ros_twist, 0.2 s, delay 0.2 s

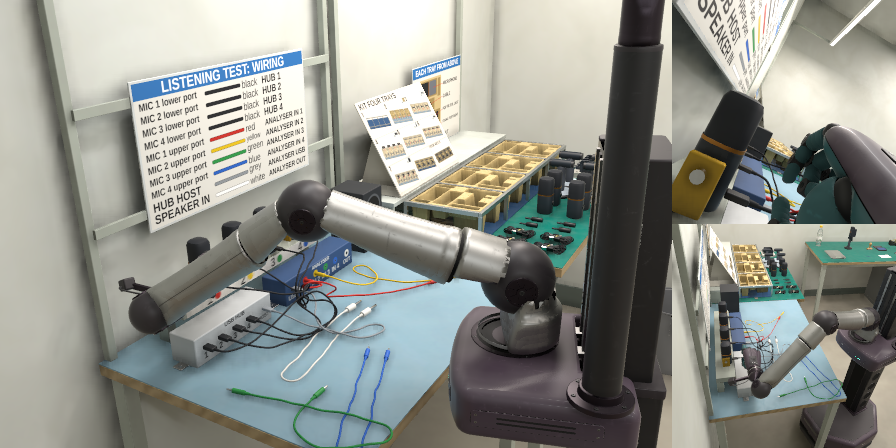R 655 -148 137, -5 -77 -63, -27 -60 75, 6, tips 18 32 107, 18 62 108, 6 43 74, -10 40 66, -21 39 59. Base. Camera 62 1009 729, 26 -90 -35, -96 -27 -4

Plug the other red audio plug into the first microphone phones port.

twist: {linear: {x: -0.116, y: -0.025, z: 0.038}, angular: {x: 0.38, y: 0.05, z: 0.97}}
gripper: {position: 0.006}
thumb: {thumb_x: 0.000, thumb_y: 0.000, thumb_z: 0.000}
index: {index_x: 0.000, index_y: 0.000, index_z: 0.000}
middle: {middle_x: 0.000, middle_y: 0.000, middle_z: 0.000}
ring: {ring_x: 0.000, ring_y: 0.000, ring_z: 0.000}
little: {little_x: 0.000, little_y: 0.000, little_z: 0.000}
cmd_vel: {linear: {x: 0.000, y: 0.000}, angular: {z: 0.00}}
